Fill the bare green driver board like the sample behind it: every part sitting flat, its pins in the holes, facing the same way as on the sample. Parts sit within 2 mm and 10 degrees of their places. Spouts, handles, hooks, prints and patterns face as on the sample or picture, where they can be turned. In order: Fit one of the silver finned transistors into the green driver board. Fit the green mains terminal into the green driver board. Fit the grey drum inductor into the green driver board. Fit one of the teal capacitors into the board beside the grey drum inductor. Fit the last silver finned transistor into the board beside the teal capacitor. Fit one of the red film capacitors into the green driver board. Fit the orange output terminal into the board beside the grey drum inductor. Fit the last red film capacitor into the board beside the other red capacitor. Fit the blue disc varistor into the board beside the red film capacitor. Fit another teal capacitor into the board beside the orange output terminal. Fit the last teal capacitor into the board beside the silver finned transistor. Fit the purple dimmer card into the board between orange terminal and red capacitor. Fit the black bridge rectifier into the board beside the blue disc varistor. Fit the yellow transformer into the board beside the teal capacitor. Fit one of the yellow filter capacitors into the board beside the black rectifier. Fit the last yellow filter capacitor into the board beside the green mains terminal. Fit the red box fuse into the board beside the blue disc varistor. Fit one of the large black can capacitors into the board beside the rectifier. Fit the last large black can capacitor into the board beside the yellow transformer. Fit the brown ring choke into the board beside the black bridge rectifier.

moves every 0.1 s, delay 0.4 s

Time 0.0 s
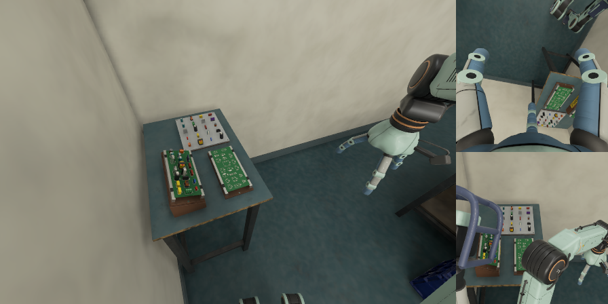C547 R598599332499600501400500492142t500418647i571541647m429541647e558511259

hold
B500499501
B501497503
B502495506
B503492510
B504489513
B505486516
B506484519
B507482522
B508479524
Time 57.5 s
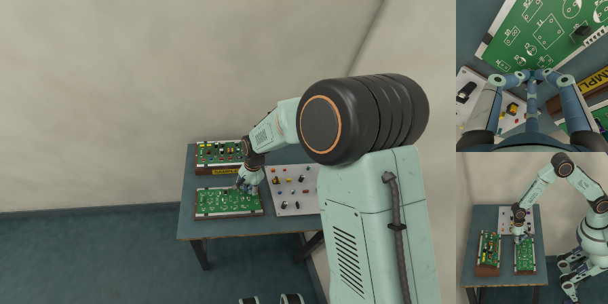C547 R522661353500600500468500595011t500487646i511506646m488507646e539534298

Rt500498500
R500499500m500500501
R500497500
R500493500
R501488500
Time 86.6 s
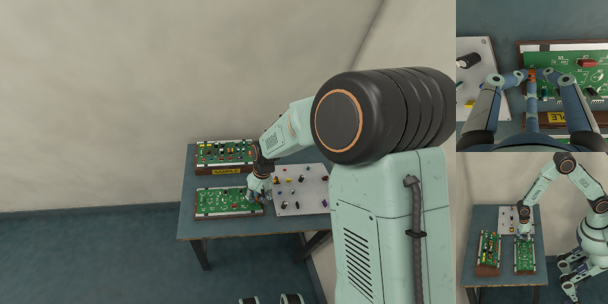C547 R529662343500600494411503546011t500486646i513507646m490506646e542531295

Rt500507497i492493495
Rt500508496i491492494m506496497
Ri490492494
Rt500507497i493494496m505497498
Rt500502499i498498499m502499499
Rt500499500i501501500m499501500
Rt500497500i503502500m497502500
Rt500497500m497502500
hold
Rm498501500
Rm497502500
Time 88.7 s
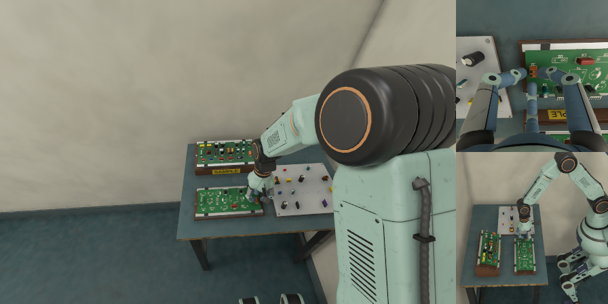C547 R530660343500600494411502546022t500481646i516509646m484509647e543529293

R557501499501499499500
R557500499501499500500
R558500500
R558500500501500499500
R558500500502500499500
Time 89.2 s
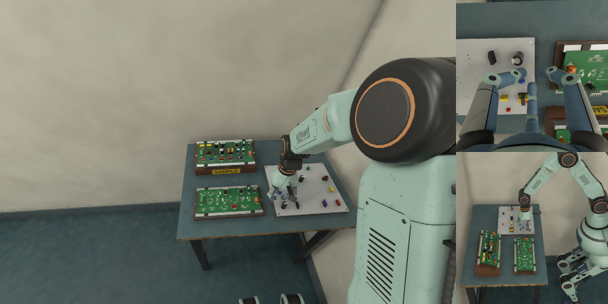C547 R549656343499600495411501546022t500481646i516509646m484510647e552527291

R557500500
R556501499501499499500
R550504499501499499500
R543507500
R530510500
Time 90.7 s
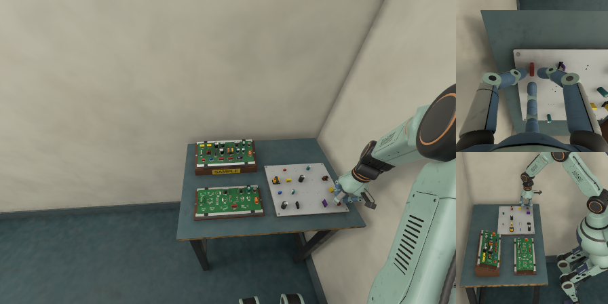C547 R612662343499600500410499544022t500481646i516509646m484510647e580535295

R500507500
R500508500
R500507501
R500505501
R500503500
hold
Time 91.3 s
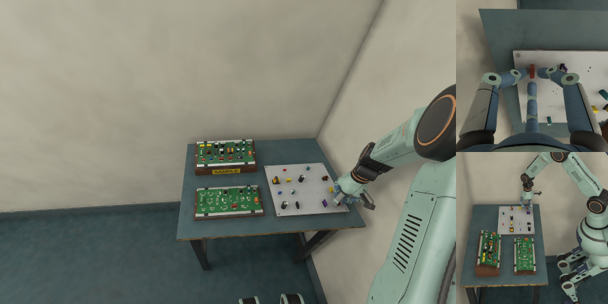C547 R612665343499600500410499543022t500481646i516509646m484510647e581536295

hold
Rt500504500i497498500m504497500
hold
Rt500504500i496498500m505497500
Rt500504500i496498500m505497499
Rt500504500i496498500m505497500
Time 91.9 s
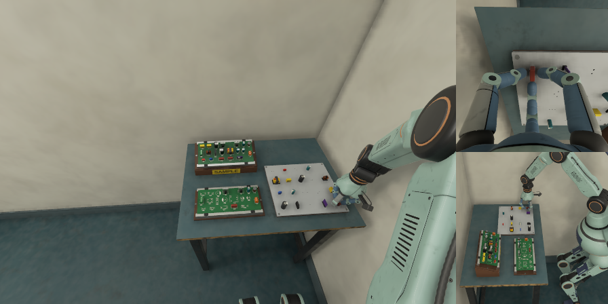C547 R612667343499600500410499543022t500481646i516509646m484510647e581537297

Rt500504500i496498500m505498500
Rt500500499i499499499m501499499
Rt500503498i495497497m505497496
Rt500507496i491495494m509495493
Rt500508496i490494494m510494494
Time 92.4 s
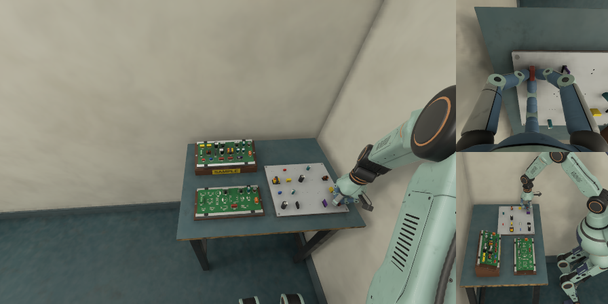C547 R612667343499600500410499543010t500487647i512507647m490506647e581537297

Rm509495495
hold
hold
hold
hold
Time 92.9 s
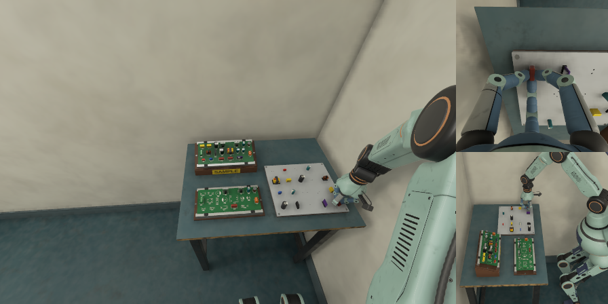C547 R612667343499600500410499543006t500488646i510506645m492504645e581537297

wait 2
R500498500
R500495500t500507497i492493495m508496496
R498487500500499500500
R494479499500498500500
R485475499500494499500t500506497i493494496m506497497
R475475498499490500500t500505498i495495497m504498498
R463482498499486500500
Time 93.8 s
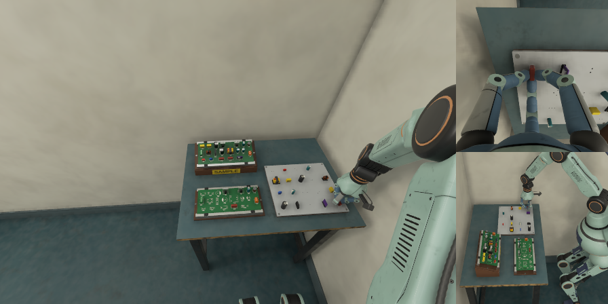C547 R612665343499600500410499543006t500488646i510506645m492504645e581537296

R453490497499482500500
R445495497499479500500
R443498496500478500500
R443500496500478501500t500507497i493494496m505497497
R443500496499478501500t500508496i492493495m506496496
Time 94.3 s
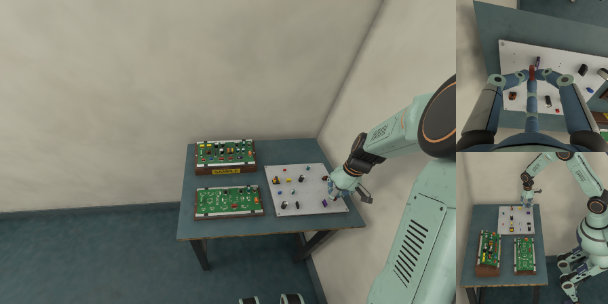C547 R599654342500600500403500526006t500488646i511506646m492504645e572528290

R442500497499478500500i491493495m507496496
R443500496500478500500
R442500496500478501500
R443500496499478501500
R442500497499478500500
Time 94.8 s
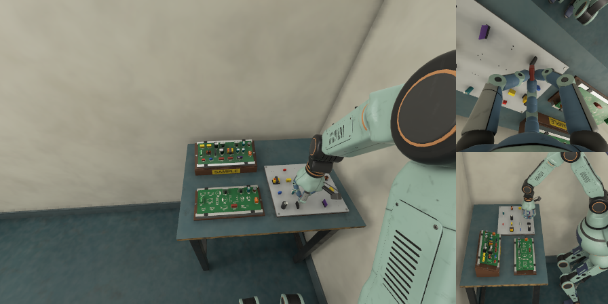C547 R567653340501600499401501484006t500488646i511506646m492504645e559523286

R443500497500478500500
R443500496500478500500
R443501496500478500500
R443501496500478501500
R446501497499479501500
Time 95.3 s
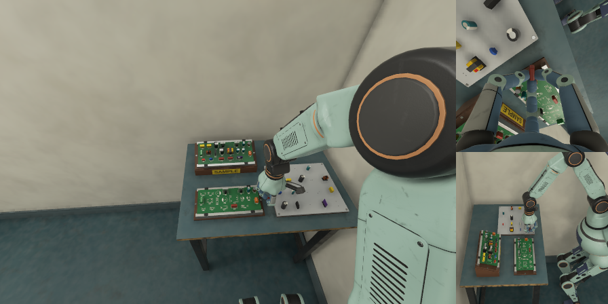C547 R535653338503600499417502445006t500488646i510506646m492504645e546523284

R454505497499483500500
R463510498500486500500
R477513499500491501500t500507497i493494496m504497498
R487515499500495501500t500506497i494494496m503497499
R495512499m502498499
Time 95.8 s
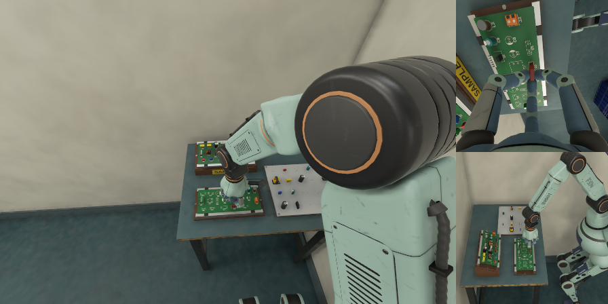C547 R505653336504600499446502416006t500488646i510506646m492504645e534525286

R499507500
Rm503498498
hold
hold
hold
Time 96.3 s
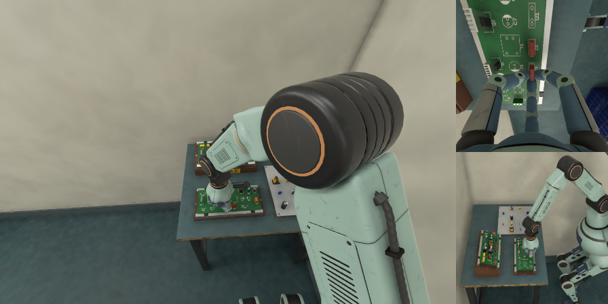C547 R495660335504600500457502410006t500488646i511506646m492504646e526531289

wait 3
R499501500
R499502500500501500500
R499503500
R499503500500501500500
R498504500
R498504500
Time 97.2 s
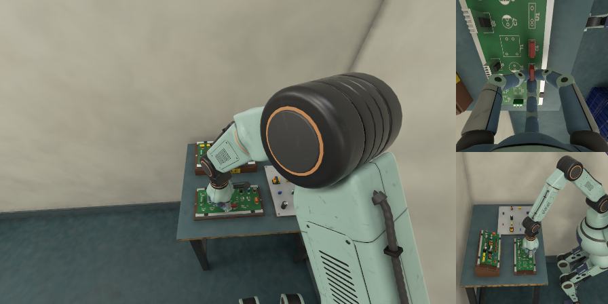C547 R495660335504600500456502410006t500488646i510506646m492504646e526531290

R500503500
R501503500
hold
R500501500
R500501500
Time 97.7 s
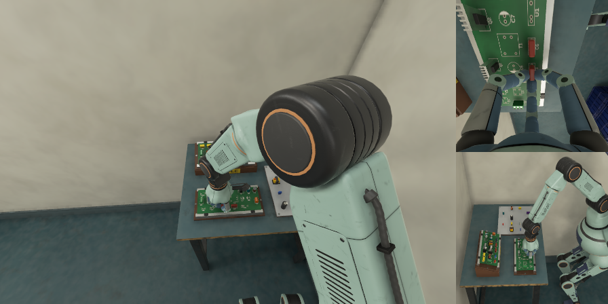C547 R494662335504600500455502411006t500488646i510506646m492504646e525532291

hold
hold
Rt500505497i496496497m502499499
Rt500502499i499498499m501500500
Rt500499500i501500500m499500500
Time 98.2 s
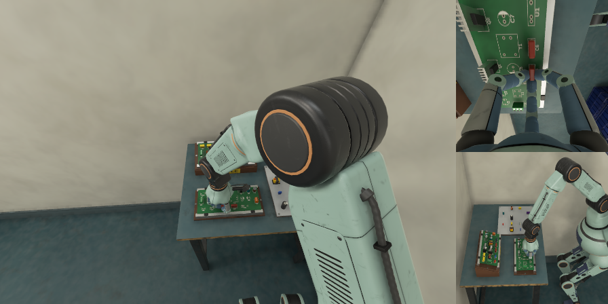C547 R495663335504600500455502411006t500488646i510506646m492504646e525533291

Rt500497500i503501500m497501500
Rt500496500i504502500m496502500
hold
Ri502501500m496502500
Rt500498500m497502500
R500499500i501501501m497502501
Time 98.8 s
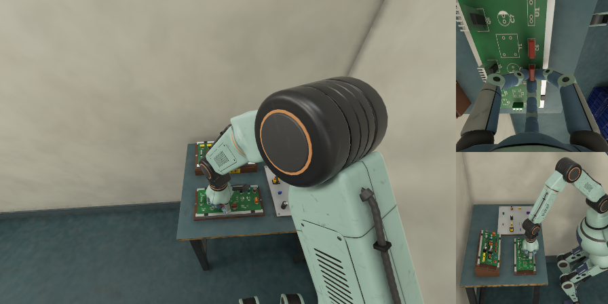C547 R495663335504600500455502411011t500486646i512507646m490505646e525533291

R500497500t500499501
R500494500
R503489501
R507485502
R517487504
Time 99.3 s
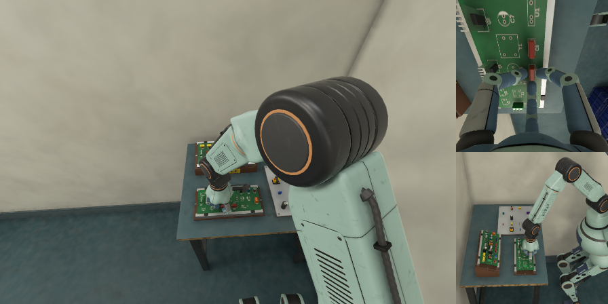C547 R495663335504600500455502411019t500482646i515509646m485508646e525533291

R528491508
R541496512500500501500
R551499515500499501500
R556500516500499501500
R557500516
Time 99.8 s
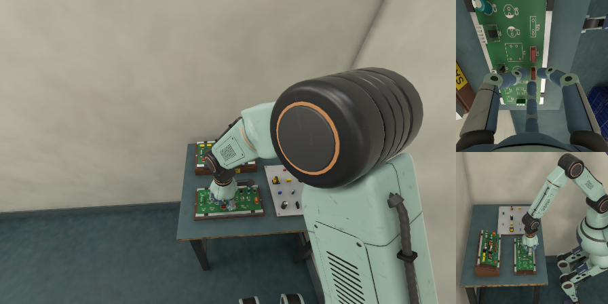C547 R500657336504600500455502411020t500482647i516509647m485508647e529529289

R557500517500500500500
R556500517500500500500
R552503515500500500500
R545505513500499500500
R533509509
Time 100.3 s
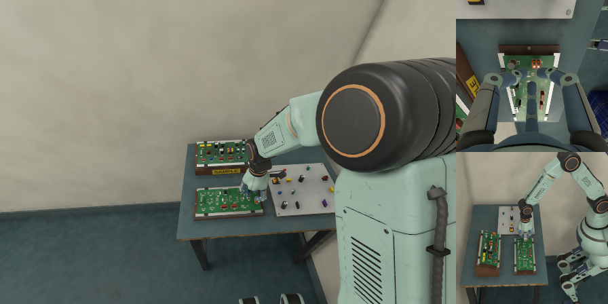C547 R529656345501600500456500410020t500482647i516509647m485508647e541527290

R521512506501500500500
R510510503
R503506501
hold
hold
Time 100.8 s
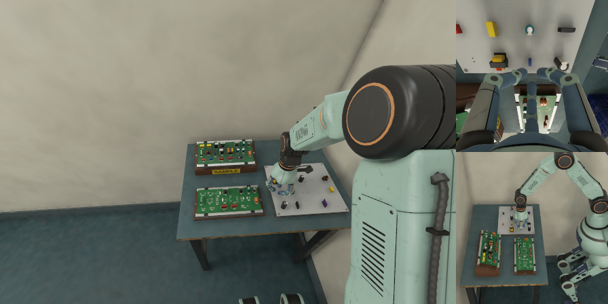C547 R553659352500600500457500410020t500482647i516509647m485508647e552530295

hold
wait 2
R500503500
R500506500
R500509500
R500511500
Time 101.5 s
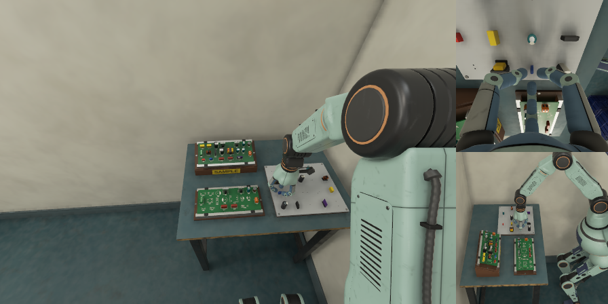C547 R554661352500600500456500410020t500482647i516509647m485508647e553532297

R500510500
R500507500
R500504500
hold
hold
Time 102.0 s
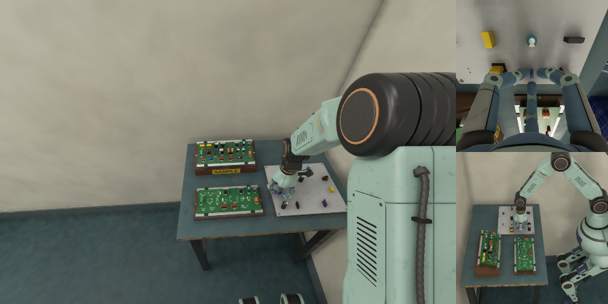C547 R554666352500600500456500410020t500482647i516509647m485508647e553534299

hold
Rt500506500i495497500m505498500
hold
Rt500506500i495497500m505497500
Rt500506500i495497500m505497500
Rt500506500i495497500m505497500
Rt500501499i498499499m501499499
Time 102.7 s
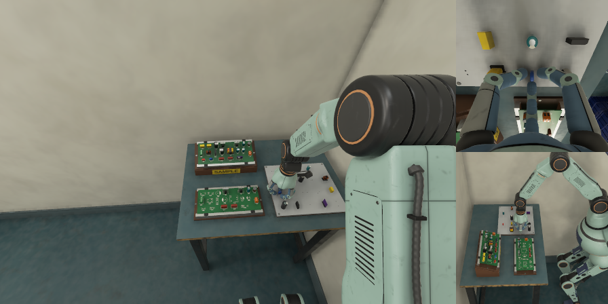C547 R554667352500600501456500410018t500483647i515509647m485508647e553535300

Rt500504497i494497496m505497496
Rt500507495i490494493m509495493
Rt500510495i488493493m512494493
Ri490492494m508495496
hold
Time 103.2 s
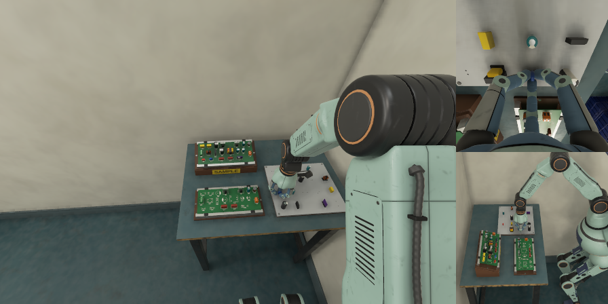C547 R554667352500600501456501410006t500490648i510506648m490506648e553535300

hold
Ri491491494m507496496
hold
hold
hold
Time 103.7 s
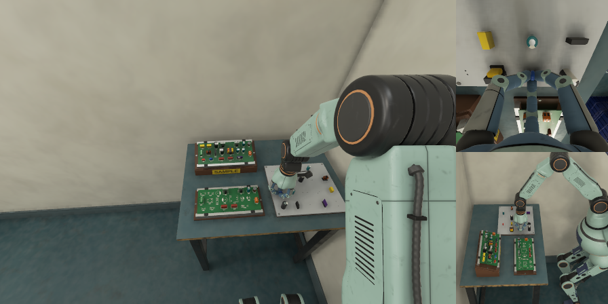C547 R554667352500600501456500410002t500491646i508506646m493504645e553535300

R500498500
R500496500
R499491500t500509495i491490493
R497483499
R489477497
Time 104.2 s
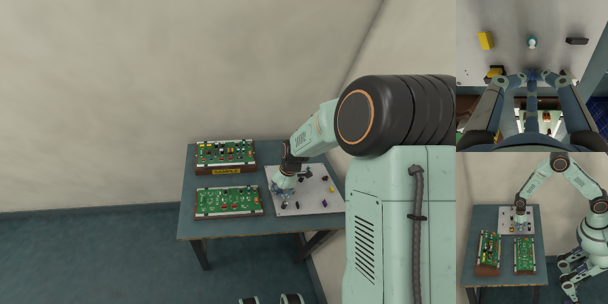C547 R554667352500600500456500410002t500491646i508506646m493504645e553535300

R479477494499500499500
R467482492499500498500
R455490489500500498500
R447496487500500498500i492489494m506497497
R444499486500500497500
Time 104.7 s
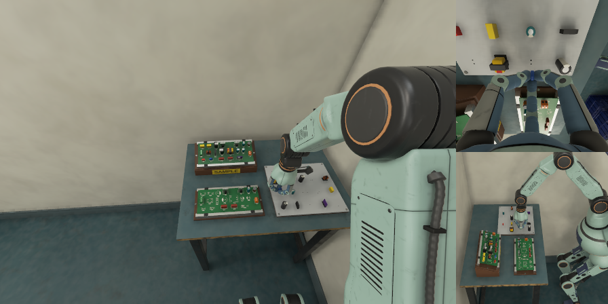C547 R552660352500600501456501410002t500491646i508505646m493504645e552531295

R443500486500500497500
R442500485499500498500
R443500485499500498500
R443500485500500498500
R447502487500500498500
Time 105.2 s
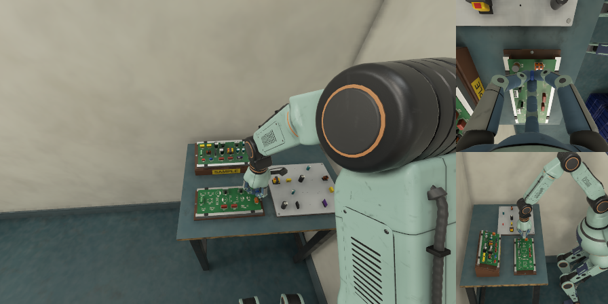C547 R528655345505600500456503410002t500491646i509505646m493504645e541527290

R452505488500500498500
R462509490i491489493m505497498
R475513494500500500500
R486512497500500500500
R494508499
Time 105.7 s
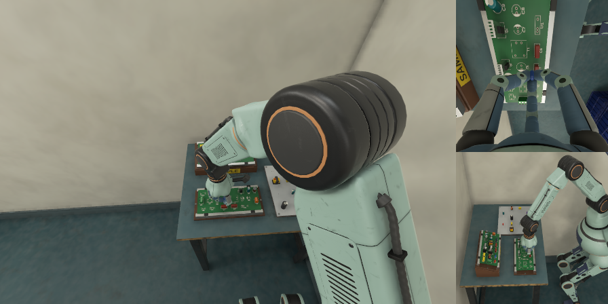C547 R494655337511599500457505410002t500491646i509505646m493504645e526530289

R499504499
hold
hold
R500500501m504498498
hold
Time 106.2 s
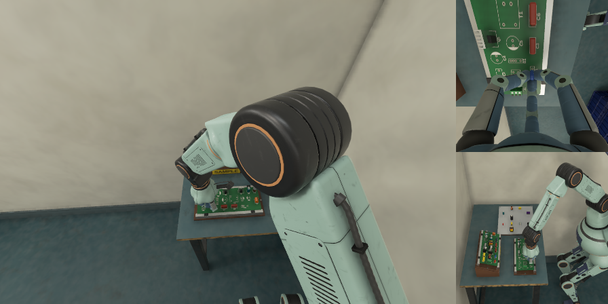C547 R484660334512599500457505410002t500490646i509505646m494504646e518535290

R500500500
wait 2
R499501500500501499500
R499502500
R499503499
R499503499500501499500
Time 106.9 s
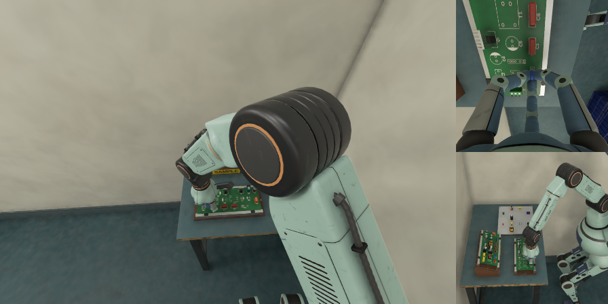C547 R484661334512599500457505410002t500490646i509505646m493504646e518535290

R499504500t501510495m503497498
R498504500500500500500
R499503500
R501503500
hold
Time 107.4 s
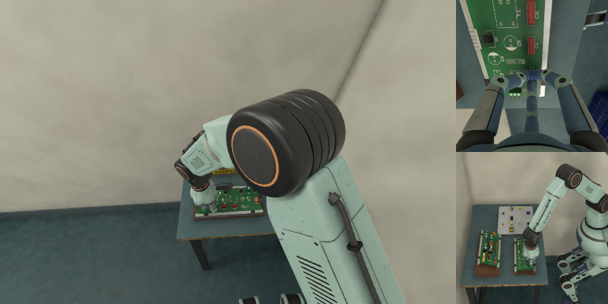C547 R484662334514599500455506411002t500490646i509505646m493504646e516537291

R500502500
hold
hold
Rt500505497i495495496m501499499
Rt500501500i499500500m501500500
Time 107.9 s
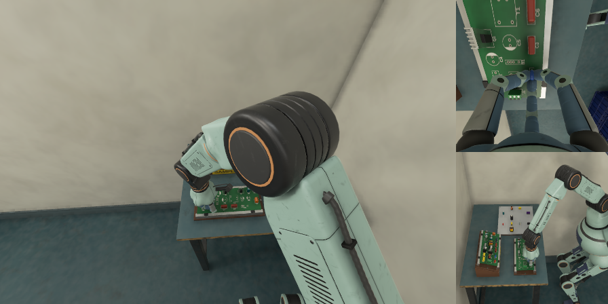C547 R483663334514599500455506411002t500490647i509505646m493503646e516537291

Rt500498500i502501500m498501500
Rt500496500i504502500m496502500
Rt500492500i507503500m492505501
Rt500492500i507504500m491506501
Rt500492500i506504500m490506501
Rt500495500i501501500m490506502
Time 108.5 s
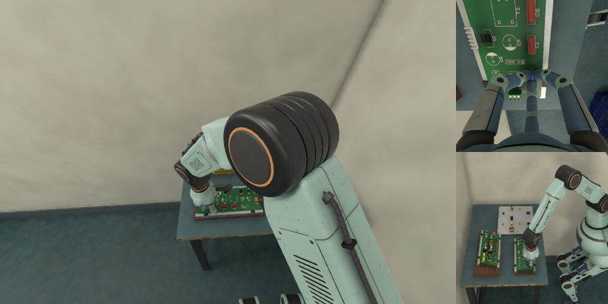C547 R483663334514599500455506411004t500490647i510506647m493504646e516537292

R500500500t500500501m491505503
R500497500t500502500
R501491500m493504504
R503483500
R511479502500501501500t500501500m503499500
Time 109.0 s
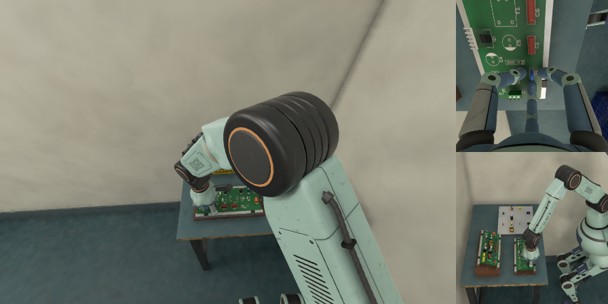C547 R483663334514599500455506411021t500480646i517510646m486508644e516538292

R522482505500502501500m505497499
R535487509500503501500
R547494511500504502500m503498499
R554498512500504503500
R557500513500504502500
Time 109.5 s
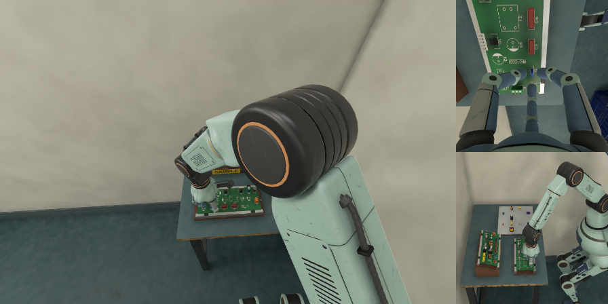C547 R485658334513599500455506411025t500482646i516509646m479512648e519533289

R559500513500505502500
R558500513500505502500
R559500513501505502500
R559500513501505502500
R558500513500505502500
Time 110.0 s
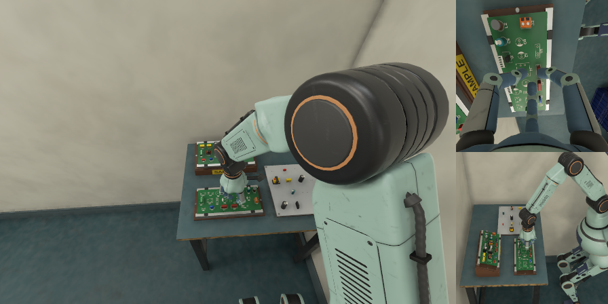C547 R511654340509600499449504414021t500482646i516509646m484509647e533528288

R558500513500505502500
R555502513501504502500
R549506511501504501500
R539511508501503501500
R527516506500502500500
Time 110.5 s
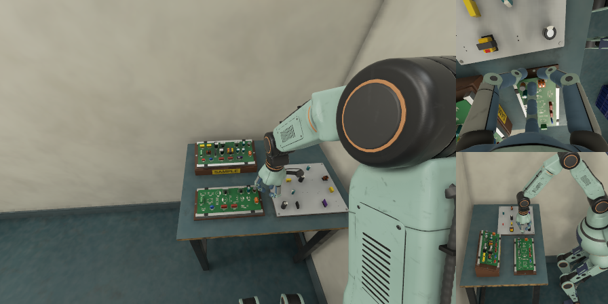C547 R544654347503600499440501420021t500482646i516509646m484509647e548526290

R515515504500501500500
R505509501
R501504500
hold
hold
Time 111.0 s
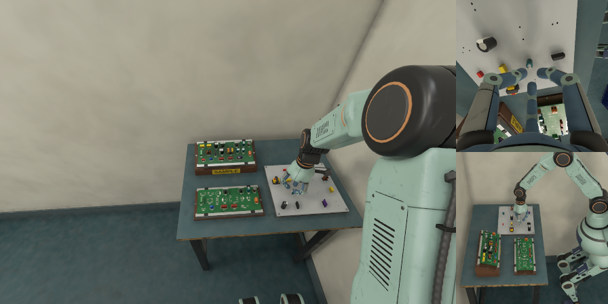C547 R568658353499600500435499424021t500482646i516509646m484509647e559531296

hold
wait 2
R500502500
R500505500500501500500
R500507500
R500508500
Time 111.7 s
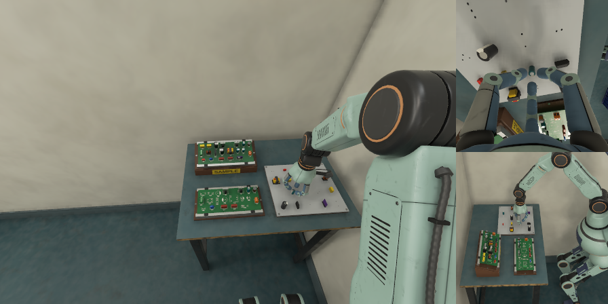C547 R569661353499600500435500424021t500482646i516509646m484509647e560532297

R500507500
R500505500
R500503500
hold
hold
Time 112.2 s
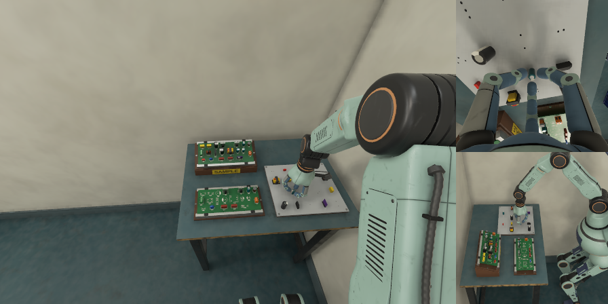C547 R569664353499600500434499425021t500482646i516509646m484509647e560534299

hold
Rt500505500i496498500m505497500
hold
Rt500505500i496498500
Rt500505500i496498500m505497500
Rt500501500i498499500m501499500
Rt500503498i496498498m505497497
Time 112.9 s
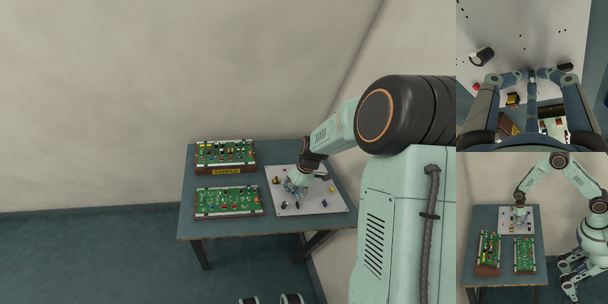C547 R569665353499600500434500425016t500485647i514508646m486508647e560535300

Rt500506496i492495495m509495494
Rt500509495i489493493m512493493
Rt500508496i490494494m511494494
hold
R500499500
R500497500
